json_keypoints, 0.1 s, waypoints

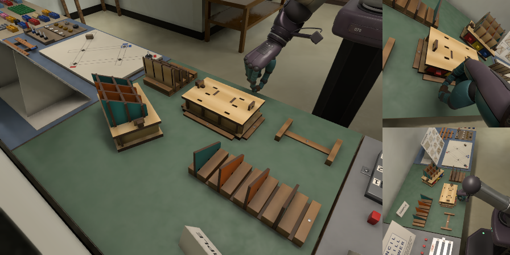R 397 -206 841, 0 0 -100, 93 -36 0, 3, tips 15 34 124, 16 59 126, 7 45 63, -10 42 56, -22 41 51. Base. Camera 1015 41 1277, -55 -47 -69, -63 78 -2
{"arm": {"points": [396.9, -206.0, 960.9, 386.5, -201.5, 840.9, 408.3, -209.9, 841.0], "thumb": [15.1, 33.8, 124.2], "index": [15.7, 59.4, 125.6], "middle": [6.6, 44.9, 62.9], "ring": [-9.9, 41.7, 56.3], "little": [-21.6, 41.4, 51.2]}, "base": [0.0, 0.0, 0.000]}

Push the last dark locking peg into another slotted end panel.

{"arm": {"points": [468.2, -162.3, 1008.3, 460.2, -156.2, 888.3, 480.1, -158.5, 888.5], "thumb": [17.0, 48.0, 119.3], "index": [18.4, 44.8, 119.9], "middle": [6.6, 45.0, 62.4], "ring": [-9.9, 43.7, 55.3], "little": [-21.2, 41.6, 51.0]}, "base": [-0.4, 0.6, 0.000]}
